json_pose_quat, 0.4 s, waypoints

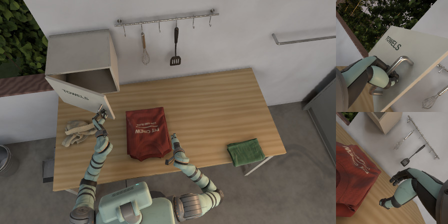R 438 -238 978, 42 0 -91, 91 0 42, 50, tips 13 8 104, 18 71 105, 3 71 105. L 582 129 1214, 85 -52 0, -52 -85 0, 0, tips 12 -34 103, 19 -42 105, 3 -40 105. Base. Camera -53 -126 2335, 46 -7 -89, -15 -99 0
{"right": {"position": [0.438, -0.238, 0.978], "rotation": [0.153, 0.691, 0.690, 0.153], "gripper": 0.050, "thumb": [0.013, 0.008, 0.104], "index": [0.018, 0.071, 0.105], "middle": [0.003, 0.071, 0.105]}, "left": {"position": [0.582, 0.129, 1.214], "rotation": [0.192, 0.681, -0.191, 0.680], "gripper": 0.000, "thumb": [0.012, -0.034, 0.103], "index": [0.019, -0.042, 0.105], "middle": [0.003, -0.040, 0.105]}, "base": [0.000, 0.000, 0.000]}

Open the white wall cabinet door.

{"right": {"position": [0.439, -0.239, 0.978], "middle": [0.003, 0.072, 0.105]}, "left": {"position": [0.545, 0.155, 1.214], "rotation": [0.237, 0.668, -0.237, 0.665], "thumb": [0.011, -0.035, 0.103], "index": [0.018, -0.040, 0.105], "middle": [0.004, -0.040, 0.105]}}
